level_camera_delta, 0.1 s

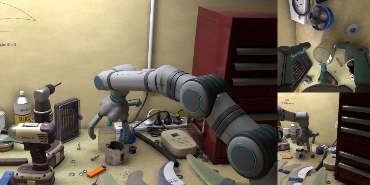R -95 650 1311, -21 94 29, -3 29 -96, 99, tips 0 -59 179, 51 30 179, -51 30 179. Camera 1618, 1 34 94, 100 -4 0

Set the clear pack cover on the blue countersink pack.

R500506500500500500501t500499500i500500500m500500500
